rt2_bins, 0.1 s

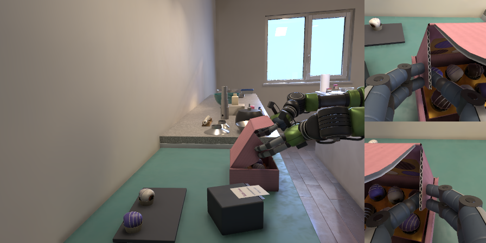R 558 -103 134, 84 23 -49, 27 -96 0, 0, tips 0 -8 145, 12 8 146, -12 7 145. L 550 111 136, 85 -18 -50, -20 -98 0, 0, tips 0 9 145, 12 -8 145, -12 -7 147. Base. Camera 608 979 394, 22 -96 -18, -98 -21 -4

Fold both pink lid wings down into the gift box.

0 128 128 128 128 128 128 254 128 127 129 128 128 128 128 128 128 120 129 132 128 128 128 246 128 129 128 128 127 128 128 127 128 128 128 128
